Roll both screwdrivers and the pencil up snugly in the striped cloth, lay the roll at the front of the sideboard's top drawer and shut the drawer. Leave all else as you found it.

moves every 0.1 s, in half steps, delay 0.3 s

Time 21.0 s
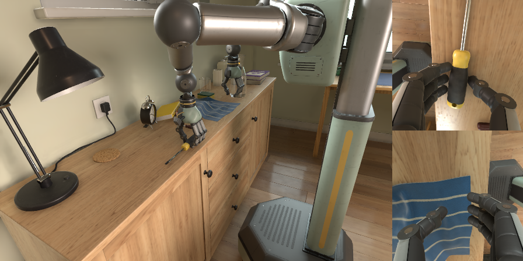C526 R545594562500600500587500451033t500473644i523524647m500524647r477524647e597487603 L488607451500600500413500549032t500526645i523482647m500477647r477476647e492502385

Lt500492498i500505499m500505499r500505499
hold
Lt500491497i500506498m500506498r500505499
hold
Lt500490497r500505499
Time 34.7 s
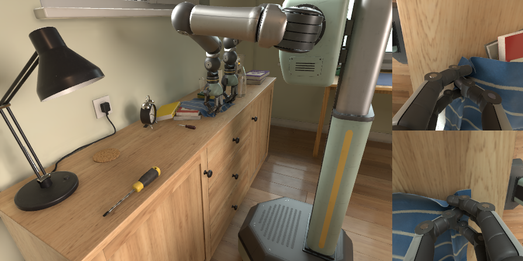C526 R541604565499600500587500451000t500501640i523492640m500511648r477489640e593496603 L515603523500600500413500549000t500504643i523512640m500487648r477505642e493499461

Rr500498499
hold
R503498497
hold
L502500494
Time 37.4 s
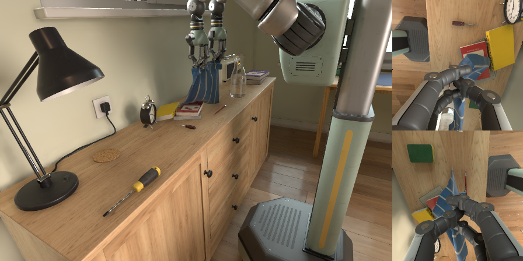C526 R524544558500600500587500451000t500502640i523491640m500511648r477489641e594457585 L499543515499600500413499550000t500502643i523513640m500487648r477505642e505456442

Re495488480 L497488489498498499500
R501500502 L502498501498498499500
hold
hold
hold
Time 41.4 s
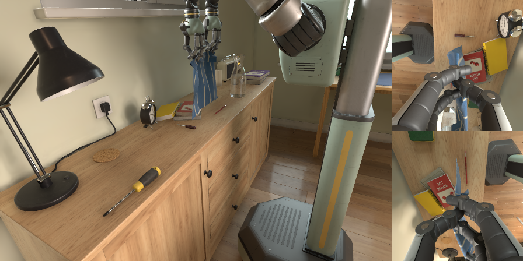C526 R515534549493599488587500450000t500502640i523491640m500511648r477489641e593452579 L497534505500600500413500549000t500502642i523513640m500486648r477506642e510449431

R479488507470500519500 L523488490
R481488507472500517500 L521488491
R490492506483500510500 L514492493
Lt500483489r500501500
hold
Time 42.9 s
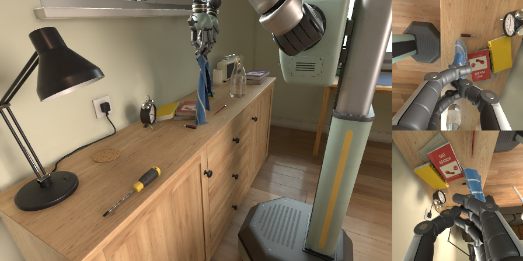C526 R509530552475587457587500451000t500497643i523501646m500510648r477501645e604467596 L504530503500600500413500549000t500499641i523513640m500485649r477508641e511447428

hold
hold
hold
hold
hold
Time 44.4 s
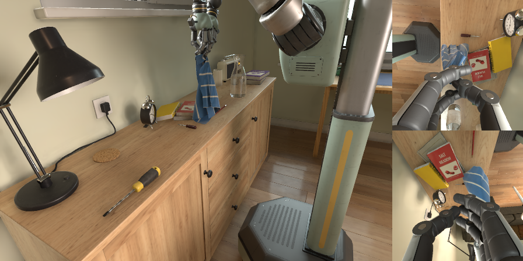C526 R509530552475587457587500451000t500496643i523502646m500509648r477503646e604467596 L504530503500600500413500549000t500499641i523513640m500485649r477508641e511447428

hold
Rt500499500
hold
hold
hold
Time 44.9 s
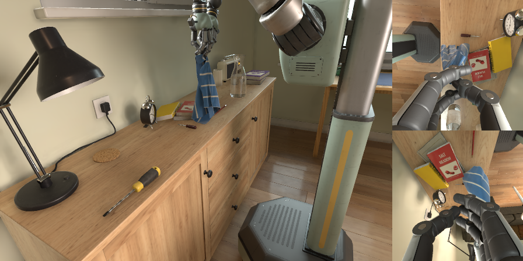C526 R509530552475587457587500451000t500495643i523502646m500509648r477503646e604467596 L504530503500600500413500549000t500499641i523513640m500485649r477508641e511447428

hold
hold
hold
hold
hold
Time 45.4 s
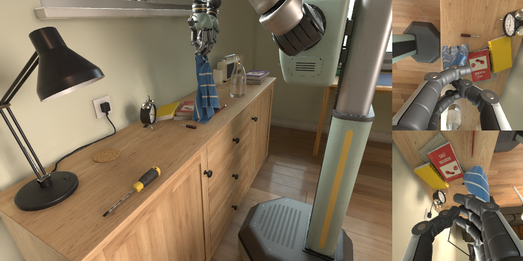C526 R509530552475587457587500451000t500495643i523502646m500509648r477503646e604467596 L504530503500600500413500549000t500499641i523513640m500485649r477508641e511447428

hold
hold
hold
hold
hold
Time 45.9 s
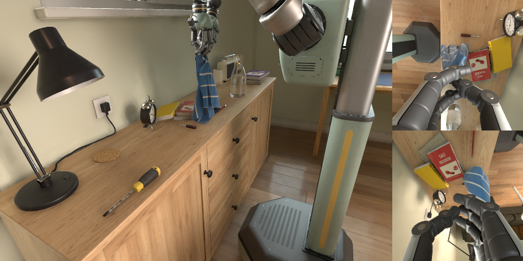C526 R509530552475587457587500451000t500495643i523502646m500509648r477503646e604467596 L504530503500600500413500549000t500499641i523513640m500485649r477508641e511447428

hold
hold
hold
hold
Rt500500501
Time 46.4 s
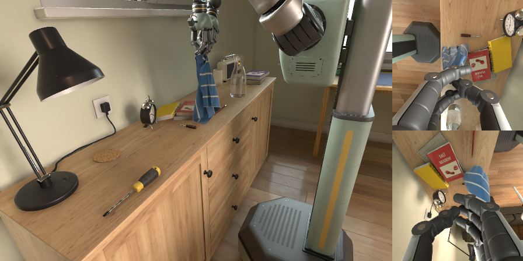C526 R509530552475587457587500451000t500495643i523502646m500509648r477503646e604467596 L504530503500600500413500549000t500499641i523513640m500485649r477508641e511447428

hold
hold
hold
hold
hold
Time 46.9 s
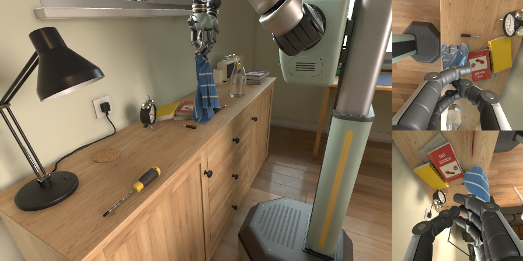C526 R509530552475587457587500451000t500495643i523502646m500509648r477503646e604467596 L504530503500600500413500549000t500499641i523513640m500485649r477508641e511447428

hold
hold
hold
hold
hold
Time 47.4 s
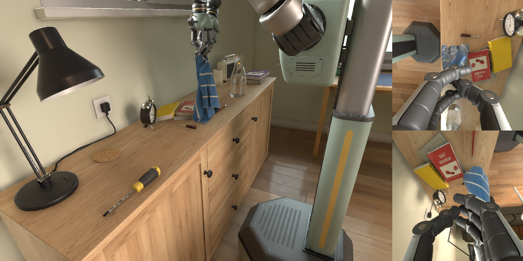C526 R509530552475587457587500451000t500495643i523502646m500509648r477503646e604467596 L504530503500600500413500549000t500499641i523513640m500485649r477508641e511447428

hold
hold
hold
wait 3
Rm500496498
hold
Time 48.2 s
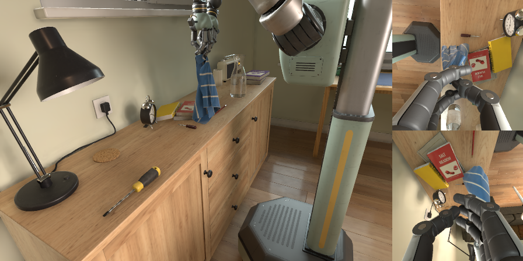C526 R509530552475587457587500451000t500495643i523502646m500509648r477503646e604467596 L504530503500600500413500549000t500499641i523513640m500485649r477508641e511447428

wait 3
R515516483t500499500m500497498 L499470498502486501500e516484500
R527532468t500489502i500510502m500507500r500510502 L494440498502472501500e539466500
R533538461t500475503i500526503m500525501r500529503 L492430500500466500500m500524490e542466507
R533536463t500465502i500538501m500530500r500533501 L491438502500466500500e531478515
R526536464t500465500i500530500m500531499r500533499 L489458501500466500500e523484515
R519532462498502501500i500519499r500521498 L490480499500466500500e519488513
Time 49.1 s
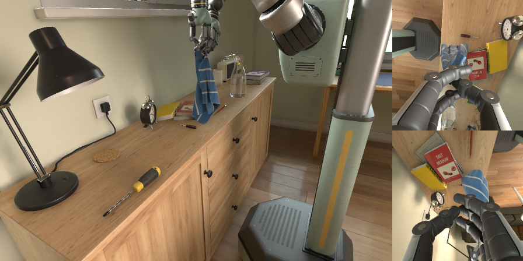C526 R511534549476587457587500451000t500493643i523504646m500510648r477504646e606469598 L503524503500600500408500540000t500498641i523513640m500485649r477508641e515443427

R513524468497510503500i500511498m500511498r500512498 L490488499500464500500e511492511
R509514475495516505500i500507499m500504499 L492488500500464500500
R508510479495518505500 L494488500499466502500
R507508481495520505500t500499500i500502500 L491490502499466502500e505498514
R505508481494520507500r500501500 L491490502500466500500e511494513
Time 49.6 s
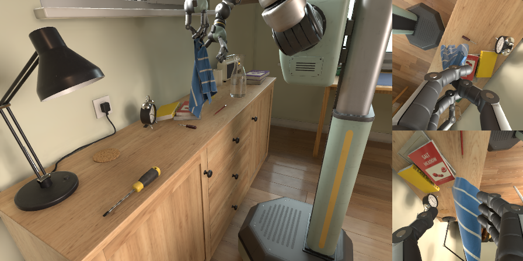C526 R517543540473586457585501448072t500455645i523541647m500545647r477543647e608474601 L500514504500600500400500508000t500498641i523513640m500485649r477508641e522438429

R503510480494518507500 L489490501500466500500e509496513
R501508480495518505500 L489490501500468500500
R501508480495520505500 L487492501500466500500
R501508480494520507500e501504502 L487492501500466500500e503500513
R502510478494518507500 L489490501500466500500e511496513
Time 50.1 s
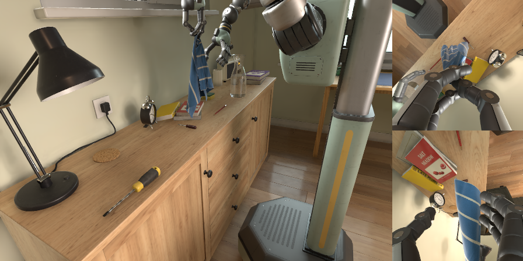C526 R518546535461582458574502433076t500453645i523545647m500546647r477545646e611478604 L498511505500600500403500475000t500498641i523513640m500484649r477508641e524437431

R502508478495518505500 L492488500499466502500e509498513
R504508478495518505500 L489490501499466502500e503502513
R502508478494520507500 L487490501500466500500e505500514
R501508480495518505500 L489492501500468500500e509498513
R501504488497510503500 L494494498500480500500e508498508
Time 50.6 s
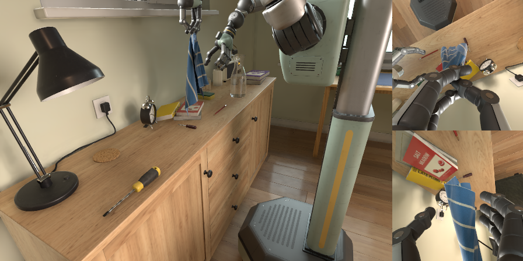C526 R518548530449578462561501421076t500452645i523545647m500546647r477545646e611480605 L494509506500600500416500446000t500498640i523513640m500484649r477508641e525437434

R502500494
hold
hold
hold
hold
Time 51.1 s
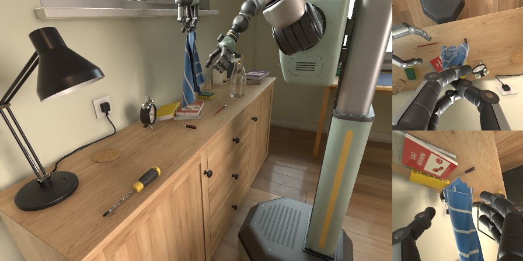C526 R518550526442574466551500414076t500452645i523545647m500546647r477545646e610480605 L492507507500600500430500428000t500498640i523513640m500484649r477508641e527436436

R501500496
L501500496
hold
R501498498
hold
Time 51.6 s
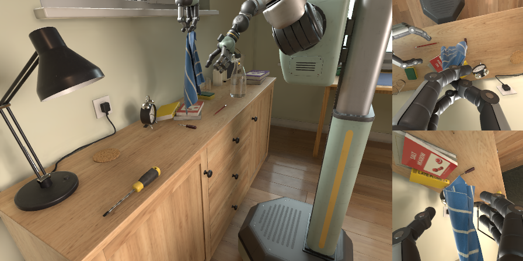C526 R518550526442574466551500414076t500452645i523545647m500546647r477545646e610480604 L492507506500600500430500429000t500498640i523513640m500484649r477508641e527436436

hold
hold
hold
hold
hold
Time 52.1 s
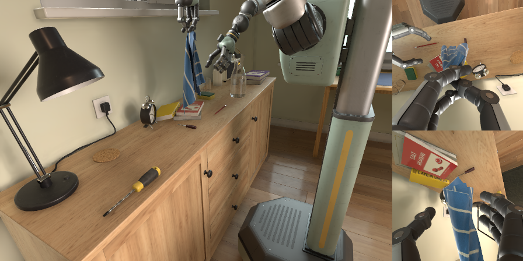C526 R518550526442574466551500414076t500452645i523545647m500546647r477545646e609480604 L492507506500600500430500429000t500498640i523513640m500484649r477508641e526436436

hold
hold
hold
hold
hold
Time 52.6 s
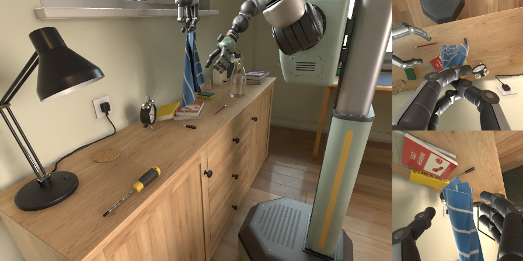C526 R518550526442574466551500414076t500452645i523545647m500546647r477545646e609480604 L492507506500600500430500429000t500498640i523513640m500484649r477508641e526436436

hold
hold
hold
hold
hold
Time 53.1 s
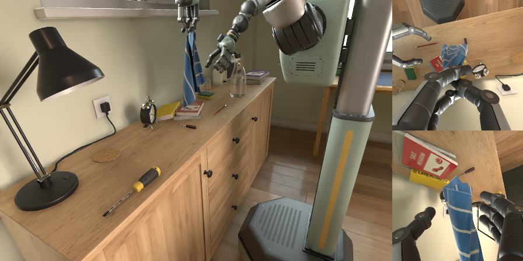C526 R518550526442574466551500414076t500452645i523545647m500546647r477545646e609480604 L492507506500600500430500429000t500498640i523513640m500484649r477508641e526436436

hold
hold
hold
hold
hold
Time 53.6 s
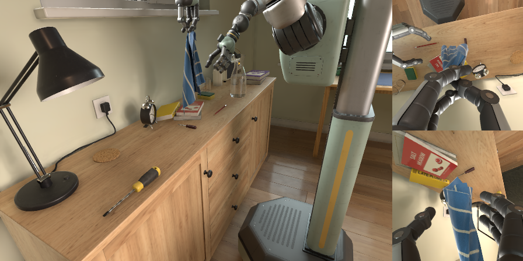C526 R518550526442574466551500414076t500452645i523545647m500546647r477545646e609480604 L492507506500600500430500429000t500498640i523513640m500484649r477508641e526436436

hold
hold
hold
hold
hold
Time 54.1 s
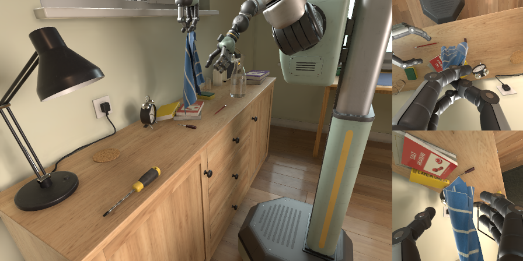C526 R518550526442574466551500414076t500452645i523545647m500546647r477545646e609480604 L492507506500600500430500429000t500498640i523513640m500484649r477508641e526436436

hold
R495502486500514500500t500503500i500497500m500497500r500496500
R492504475499528502500t500507500i500493500m500494500r500493500
R490502468499534504500t500510500i500490500m500490500r500490500
R490502468499534504500t500512500i500489500m500489500r500488500
R492504469499534504500t500501500i500499500m500500499r500499500 L501498496
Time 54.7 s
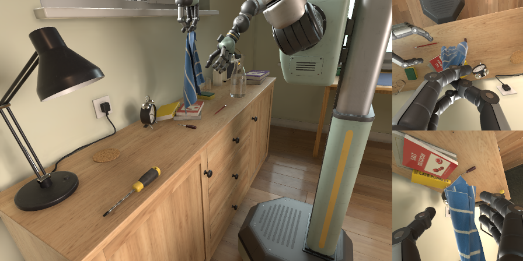C526 R517551525440574470545500410074t500453645i523544647m500545647r477544646e607479604 L492507507500600500430500429000t500498640i523513640m500484649r477508641e526436436

R489502470499534504500t500508499i500496499m500496499r500496500e422448427
R488502474499532504500t500501500i500498500m500498500r500499500e428448420
R485502479499528504500t500505500i500495500m500495500r500495500
R479504484499516502500t500504500m500495500
R474506491500506500500t500508499i500496500r500496500
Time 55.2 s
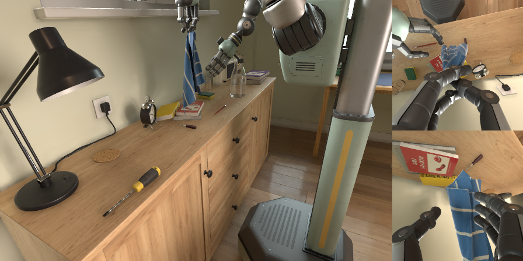C526 R513552518431571490514500401055t500463645i523535646m500536646r477535646e588468590 L492507506500600500430500429000t500498640i523513640m500484649r477508641e527436436

R472506497t500518495i500491498m500491498r500491498
R469504498t500501500i500499500m500499500r500499500
R471504498t500496501r500502500
R474504497i500504501r500504501
R484502498
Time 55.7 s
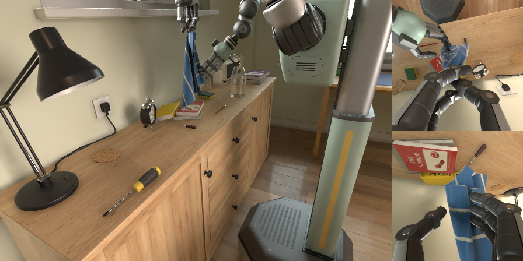C526 R506553515429571497504500400036t500475643i523527646m500528646r477527646e577464579 L491507506500600500430500429000t500498640i523513640m500484649r477508641e527436436

hold
hold
hold
hold
hold
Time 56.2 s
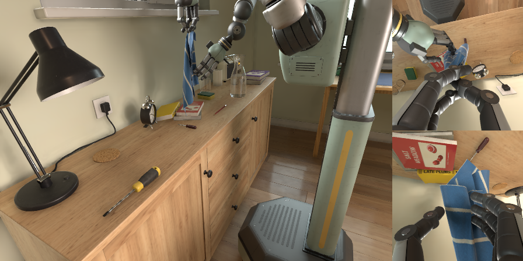C526 R501554515429571497504500400044t500468645i523530647m500530646r477530647e575467578 L491507506500600500430500429000t500498640i523513640m500484649r477508641e527436436

R502498499
hold
hold
hold
hold
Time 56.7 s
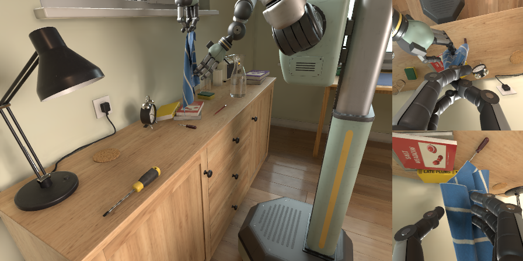C526 R502554515429571497504500400045t500468645i523530647m500530646r477530647e575467578 L491507506500600500430500429000t500498640i523513640m500484649r477508641e527436436

hold
hold
hold
hold
hold
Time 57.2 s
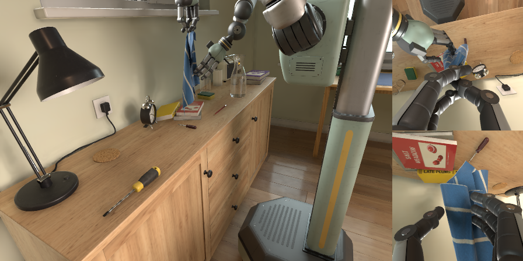C526 R502554515429571497504500400045t500468645i523530647m500530646r477530647e575467578 L492507506500600500430500429000t500498640i523513640m500484649r477508641e527436436

hold
Rt500502500i500498500m500498500r500498500
Rt500505500i500495500m500495500r500495500
hold
Rt500505500i500495500m500496500r500495500
Rt500505500i500495500m500496500r500495500
Rt500505500i500495500m500496500r500495500
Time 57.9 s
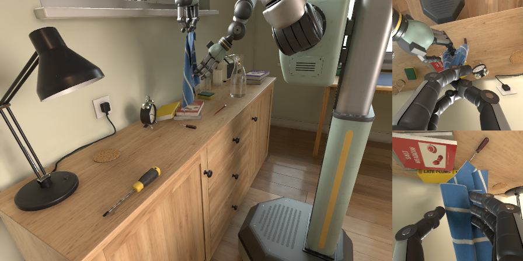C526 R502554515429571497504500400040t500470645i523528647m500528646r477528647e575467578 L492507506500600500430500429000t500498640i523513640m500484649r477508641e527436436

Rt500505500i500495500m500496500r500495500
Rt500505500i500495500m500496500r500495500
Rt500505500i500495500m500496500r500495500
Rt500505500i500495500m500496500r500495500
Rt500505500i500495500m500496500r500495500
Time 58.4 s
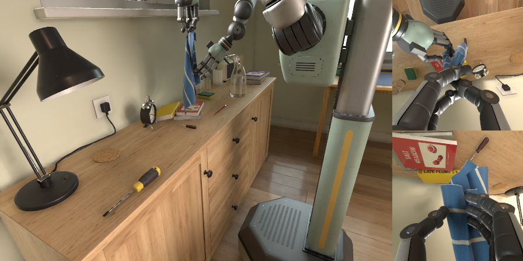C526 R502554515429571497504500400027t500477645i523521647m500522646r477521646e575467578 L492507506500600500430500429000t500498640i523513640m500484649r477508641e527436436

Rt500505500i500495500m500496500r500495500
Rt500504500i500495500m500496500r500495500
Rt500504500i500495500m500496500r500495500
Rt500504500i500495500m500496500r500495500
Rt500504500i500495500m500496500r500495500
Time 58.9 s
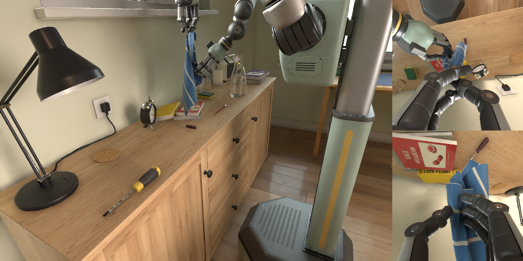C526 R502554515429571497504500400015t500484645i523514647m500516646r477514647e575467578 L492507506500600500430500429000t500498640i523513640m500484649r477508641e527436436

Rt500505500i500495500m500496500r500495500
Ri500495500m500496500r500495500
Rt500505500i500495500m500496500r500495500
Rt500505500i500494500m500495500r500495500
Rt500505500m500495500r500495500
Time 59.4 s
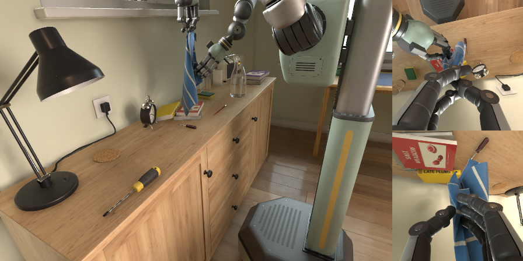C526 R502554515429571497504500400004t500489645i523507647m500511646r477507647e575467578 L492507506500600500430500429000t500498640i523513640m500484649r477508641e527436436

Rt500505500m500494500
Rt500506499m500493499
Rt500508496i500497498m500494497r500496498
Rt500518491i500492496m500488495r500492496
Rt500526484i500488493m500483492r500488493
R501498498t500527483i500489494m500481491r500489494
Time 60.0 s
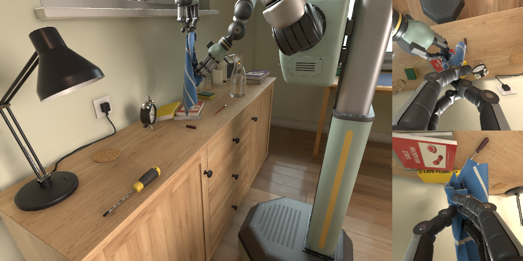C526 R502554515429571497504500400000t500492646i523500647m500509649r477500647e575467578 L492507506500600500430500429000t500498640i523513640m500484649r477508641e527436436

hold
R500498500t500523485i500497499
R500500500
R500500500t500520487
hold
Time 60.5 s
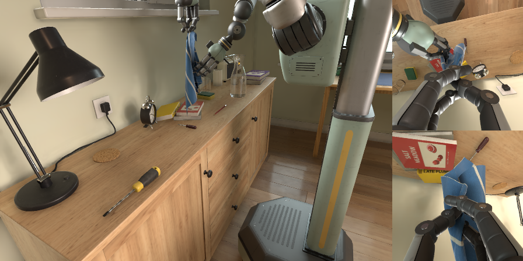C526 R501554515429571497504500400000t500498643i523488640m500514649r477490641e575467578 L492507506500600500430500429000t500498640i523513640m500484649r477508641e527436436

R501498498
R499498498
hold
hold
hold
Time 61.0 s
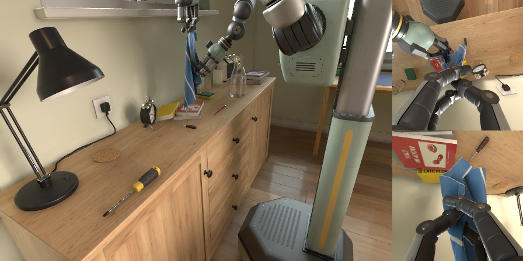C526 R501554515429571497504500400000t500500643i523487640m500515649r477489641e575467578 L492507506500600500430500429000t500498640i523513640m500484649r477508641e527436436

hold
hold
hold
hold
hold
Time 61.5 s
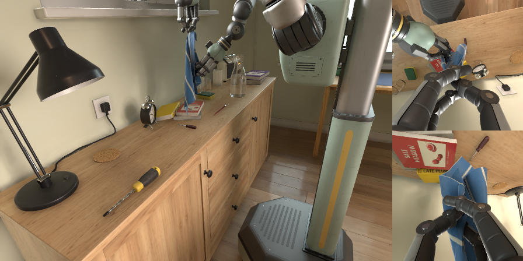C526 R501554515429571497504500400000t500500642i523487640m500515649r477489641e575467578 L492507506500600500430500429000t500498640i523513640m500484649r477508641e527436436

hold
hold
hold
hold
hold
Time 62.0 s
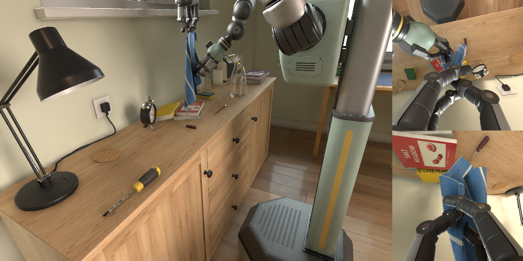C526 R501554515429571497504500400000t500500642i523487640m500515649r477489641e575467578 L492507506500600500430500429000t500498640i523513640m500484649r477508641e527436436

R510490515505490491500 L505504497502514501500
R519482530507478483500 L507512498502530501500
R523480537505474481500e562500552 L509514498500534500500
R523480537505474481500 L508514500500534500500
R524478535506474479500 L507514498500534500500
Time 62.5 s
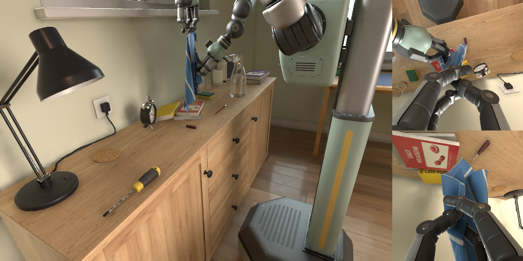C526 R502553517433574495509502400000t500501642i523487640m500515649r477488640e577467580 L492508506500600501425501434000t500498640i523513640m500484649r477508641e526436436

R522480533506474479500 L505514495500534500500
R520480532508472479500 L505514495500536500500e486508498
R518478532508474479500 L505514495500534500500e484510498
R519476530506474479500 L505516495500534500500
R519474530507474481500 L507516498500534500500
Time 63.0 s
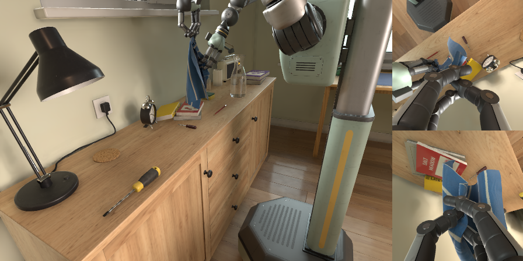C526 R508548527451586484534503406000t500502642i523487640m500516649r477487640e591467591 L493513506500600500408500462000t500498640i523513640m500484649r477508641e526436434

R516474525511474482500 L507516498500534500500
R515472521512474485500 L507518498502534501500e482512497
R514472518514474485500 L507518496502534501500e480514497
R512470518516474486500 L507518496500534500500e487510501
R512468518516474486500 L507520498500534500500e485510502
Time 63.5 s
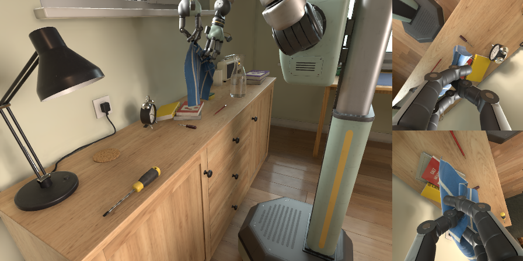C526 R513542535472594482557501418000t500502642i523487640m500516650r477487640e596463591 L494517506500600500400500494000t500497640i523513640m500484649r477508641e524438433

R512468516516474486500 L509520498501534498500e479514501
R512468516516474486500t500516489 L507520498500534500500e485512502
R510468515516474486500 L507520498500534500500
R512468516516474486500 L509518498500534500500
R511468513514476487500 L507516498500532500500
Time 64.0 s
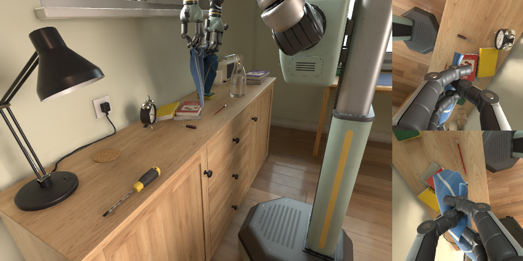C526 R517534541488599490576503435000t500503641i523487640m500516650r477487640e594454582 L496523505500600500403500526000t500497640i523513640m500484649r477508641e519441431

R508480508508486492500 L504510499500520500500
hold
hold
R502500501500500500500
hold
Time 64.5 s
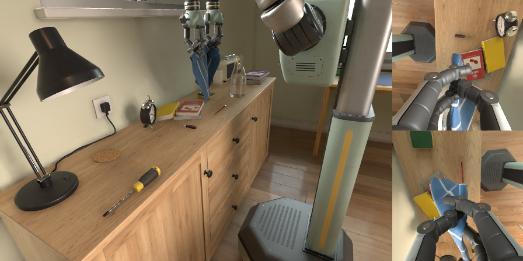C526 R519527544500600500587500450000t500503641i523487640m500516650r477488640e591446570 L497527505500600500413500549000t500497640i523513640m500484649r477508641e518442431

R502498499
hold
hold
hold
hold
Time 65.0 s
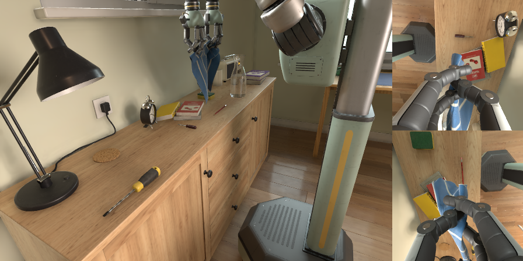C526 R519528544500600500587500450000t500503641i523487640m500516650r477488640e591446570 L497527506500600500413500549000t500497640i523513640m500484649r477508641e518442431

hold
hold
hold
hold
hold
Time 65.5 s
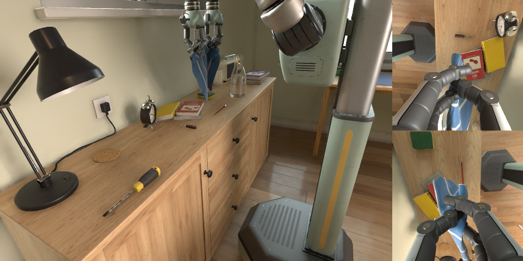C526 R519528545500600500587500450000t500503641i523487640m500516650r477488640e591446570 L497527506500600500413500549000t500497640i523513640m500484649r477508641e518442431

hold
hold
hold
hold
hold
